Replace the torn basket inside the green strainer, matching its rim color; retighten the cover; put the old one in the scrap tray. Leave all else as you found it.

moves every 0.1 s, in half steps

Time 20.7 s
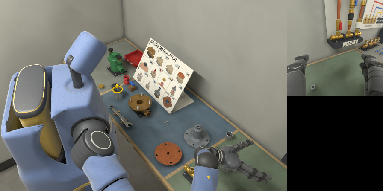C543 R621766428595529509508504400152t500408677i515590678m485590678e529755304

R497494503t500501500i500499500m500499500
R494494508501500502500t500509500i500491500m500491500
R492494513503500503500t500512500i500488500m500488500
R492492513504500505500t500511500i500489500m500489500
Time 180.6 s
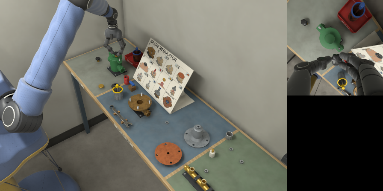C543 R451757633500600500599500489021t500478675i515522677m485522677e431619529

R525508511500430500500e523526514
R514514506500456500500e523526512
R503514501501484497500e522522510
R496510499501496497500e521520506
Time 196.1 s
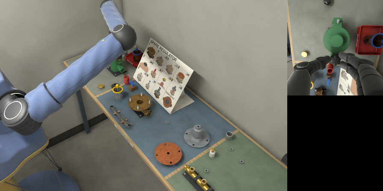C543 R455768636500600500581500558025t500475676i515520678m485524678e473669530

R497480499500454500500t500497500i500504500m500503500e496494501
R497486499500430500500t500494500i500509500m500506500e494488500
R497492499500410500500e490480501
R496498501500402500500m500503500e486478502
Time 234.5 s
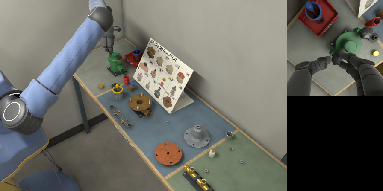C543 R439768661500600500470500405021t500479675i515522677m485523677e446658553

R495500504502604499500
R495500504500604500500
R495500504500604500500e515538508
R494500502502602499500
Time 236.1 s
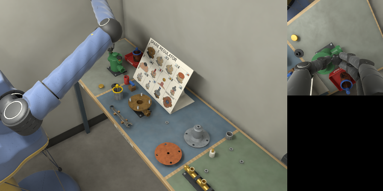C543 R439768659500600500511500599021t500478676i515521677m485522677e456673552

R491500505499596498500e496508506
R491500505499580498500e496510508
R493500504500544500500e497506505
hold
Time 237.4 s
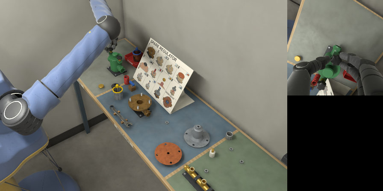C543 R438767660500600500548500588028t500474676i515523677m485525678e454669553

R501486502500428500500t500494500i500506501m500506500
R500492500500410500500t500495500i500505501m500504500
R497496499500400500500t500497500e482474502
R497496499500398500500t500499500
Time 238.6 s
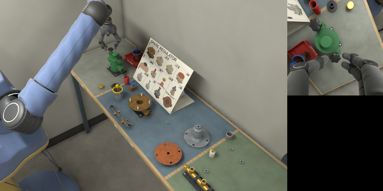C543 R439766660500600499401500488039t500468676i515530678m485530678e440650551

R496498499500390500500
R498496501500388500500
R497498499500388500500e459472505
R496496499501390502500
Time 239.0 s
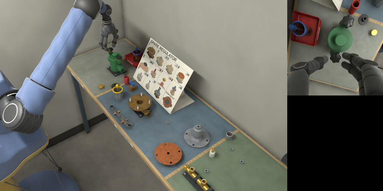C543 R439766660500600499443500418039t500468676i515530678m485530678e432641552

R496496499501390502500
R498498501502388499500
R498498501502390499500e454476508
R496496499500396500500
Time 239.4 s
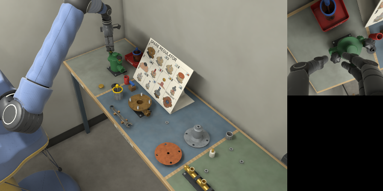C543 R438766660500600500523500403039t500468676i515530678m485530678e422635552

R497496499500402500500e483496505
R497498499501404502500e506508504
R499498498501404502500e509508503
R497498499500404500500e504508505
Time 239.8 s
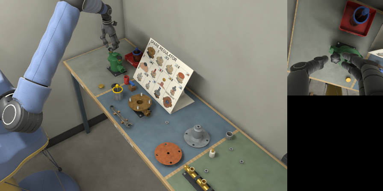C543 R438766660500600500582500443039t500468676i515530678m485530678e419633552

R496498499500404500500e504508505
R496496499500404500500e502508506
R497496499500404500500e502508506
R497498499500406500500e504510505
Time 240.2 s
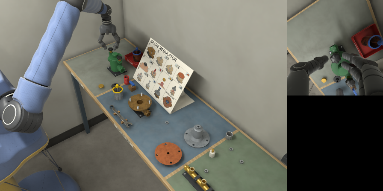C543 R438766660500600500599500513039t500468676i515530678m485530678e419633552

R499504498500416500500e505512509
R497510499500432500500e506514511
R497506499500460500500e503512510
hold
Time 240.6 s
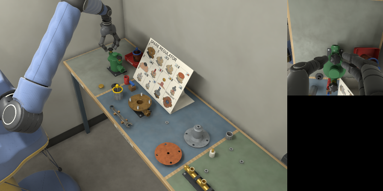C543 R438767660500600500581500558039t500468676i515530678m485530678e420633552

hold
hold
R496500501t500504500i500495500m500496500
R496504501
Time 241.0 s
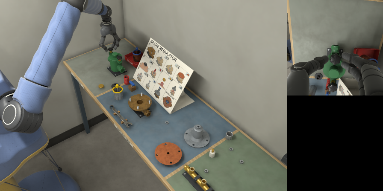C543 R438768660500600500581500559036t500470676i515528678m485529678e420633552

R498504501t500504500
R497502499t500504500i500495500m500496500
Rt500504500i500496500
R497498499500502500500t500504500i500496500m500496500
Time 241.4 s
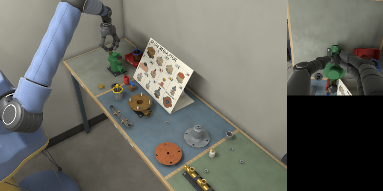C543 R438768660500600500581500559027t500474676i515523678m485525678e420634552

R498496501500516500500t500499500i500495500m500496500
R498496501500534500500t500501500i500500501m500501500
R498498501500564500500t500516494i500489496m500489496
R496498499499592498500t500532485i500478490m500477491
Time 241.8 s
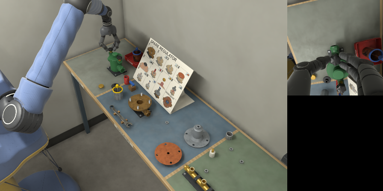C543 R438768660500600500597500526023t500476676i515520678m485524677e424636552

R497498499499606498500t500538480i500472487m500471488
R498498501500608500500t500539478i500471486m500468486
R498496501500606500500e552548504
R497496499500606500500e561562506
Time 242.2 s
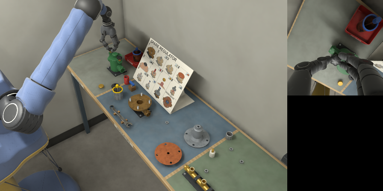C543 R438769661500600500586500448020t500478675i515519677m485524677e434643552

R497496499500608500500
R496496499500608500500
R496496499500606500500
R496496499500604500500
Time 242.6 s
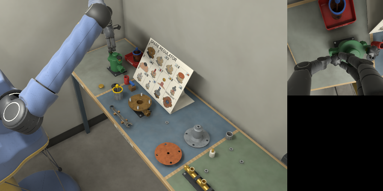C543 R439769661500600500522500402020t500478675i515519677m485524677e444653552

R493496498500596500500e515530508
R494498500500588500500
R492498501499586498500
R492496501500592500500
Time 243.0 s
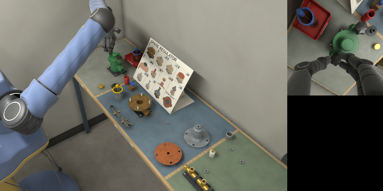C543 R439769660500600499455500411020t500478675i515519677m485523677e448659552

R492496501500598500500
R492496501502602499500e515534508
R492498502501602497500e511534509
R490498503500602500500e508534512
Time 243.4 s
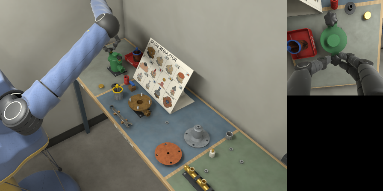C543 R439769660500600500405500467020t500478675i515519677m485523677e453666552

R490498503500600500500
R491498505500598500500
R491498505500598500500
R491496505501596497500e499520511
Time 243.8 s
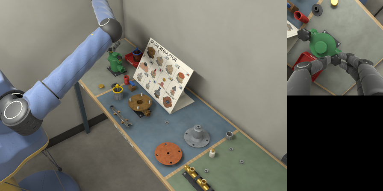C543 R439769659499600500409500541020t500478675i515518677m485523677e456673553

R493498504501594497500e494506508
R494498506500592500500e492504509
R494498506500592500500e492504509
R494498506500592500500e494504508
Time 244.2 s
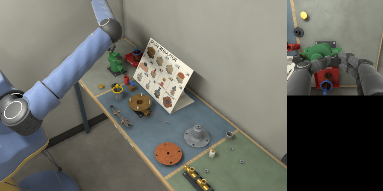C543 R439769659500600500456500590020t500478675i515518677m485523677e456673553

R496498506500592500500e494504508
R496498506499592498500e494506506
R496498506501592497500e494504506
R496498506502594499500e496502506
